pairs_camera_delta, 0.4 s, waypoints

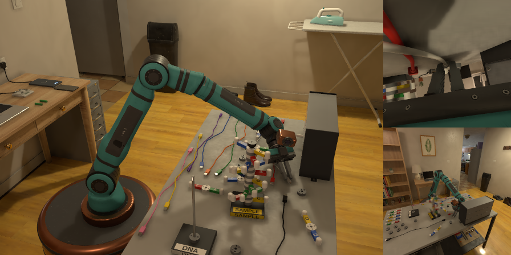R 387 198 1439, 20 87 -44, 98 -13 18, 12. Base. Camera 897, -2 -87 -49

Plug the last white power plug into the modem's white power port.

position x=+1 y=-20 z=+1 rotation rx=-0.2 ry=-0.7 rz=-0.4 grip=-12 | base forward=+0 left=+0 turn_left=+0.0
